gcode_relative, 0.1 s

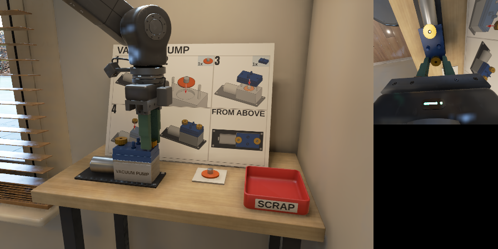R 574 -100 92, 0 0 -100, 85 52 0, 32. Camera 275 -573 273, 62 74 -26, 76 -64 0

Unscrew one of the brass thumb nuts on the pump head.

G91 G1 X0.0 Y0.0 Z0.0 A0.0 B0.0 C-12.8 S32.5
